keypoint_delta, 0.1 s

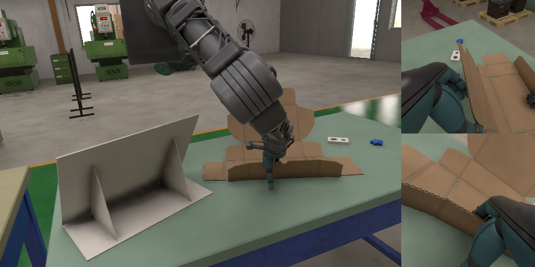R 199 502 884, 1 100 -4, 14 3 99, 96, tips 15 -12 123, 21 106 124, 4 108 125, -13 107 121. L 182 286 1200, -16 86 -48, -97 -22 -7, 52, tips 15 -12 125, 21 -76 125, 4 -82 125, -12 -83 122. Base. Camera 521, -2 35 94, 100 7 0

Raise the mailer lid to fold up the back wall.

R500513501495491485497506484t500500500i500500500m496492503r500500500 L493501476497504506508491483t500500500i501497500m500500500r500500500 B500500500
